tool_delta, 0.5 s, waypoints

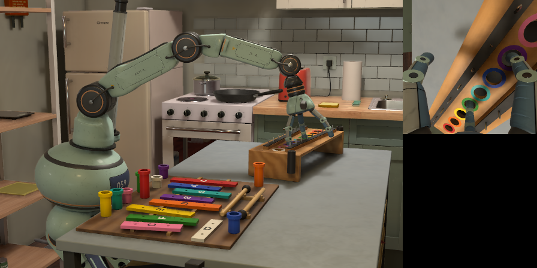R 356 384 1949, 25 96 -15, -83 29 48, 142, tips 0 -80 147, 69 40 146, -69 40 146. Base. Camera 483, 0 19 98, 100 1 0

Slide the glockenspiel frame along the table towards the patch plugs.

R506526494501501500500t500500500i500501500m500501500
